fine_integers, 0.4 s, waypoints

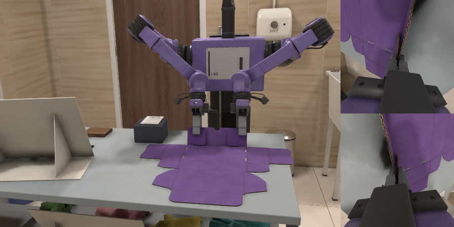R 460 -108 53, 43 1 -90, 90 0 43, 11. L 460 69 54, 42 1 -91, -91 -2 -42, 8. Base. Camera 1769 61 493, -94 -20 -26, -19 98 -4
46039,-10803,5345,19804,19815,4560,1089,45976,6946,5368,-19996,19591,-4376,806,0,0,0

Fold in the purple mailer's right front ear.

47355,-12875,6140,19738,19962,4406,2089,47242,8974,6066,-19970,19748,-4300,2106,1,0,-3
